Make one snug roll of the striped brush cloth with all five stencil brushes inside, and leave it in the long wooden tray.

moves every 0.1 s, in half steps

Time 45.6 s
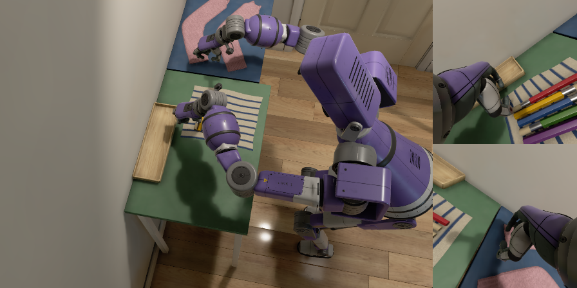C565 R486836501501600500403501522016t517525606i517568608m507544574r490541566e583805497 L468836432500600500597500478016t517475606i517432607m506456574r490460566e515789353

hold
hold
hold
hold
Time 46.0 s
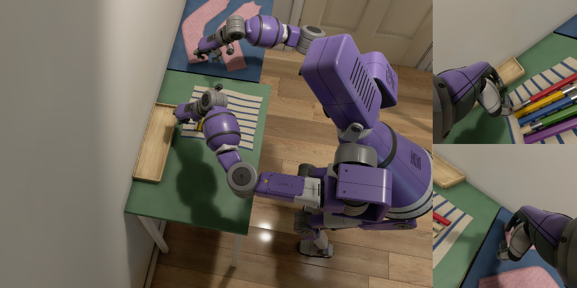C565 R487836500500600500403500522016t517525606i517568608m507544574r490541566e583805497 L468836431500600500597500478016t517475606i517432607m506456574r490460566e515789352

Li500499501
Lt500504507i499494509m500500508
Lt501516516i501480517m499492529
Lt500528517i503470515m499465546
Lt500532509i504472507m500440540
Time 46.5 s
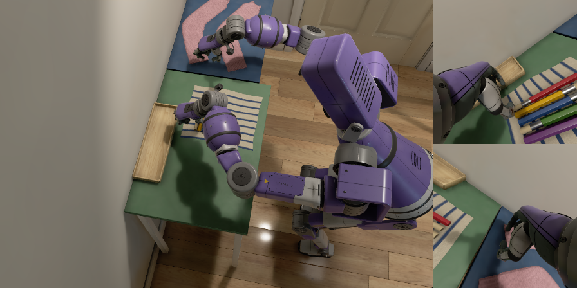C565 R487836500500600500403500522016t517525606i517568608m507544574r490541566e583805497 L468836431500600500597500478045t518489622i518411624m505448604r490460566e515789352

Lt498521502i505483500m501454522
Lt498510499i504494499m501472503
Lt498504499m501488500
hold
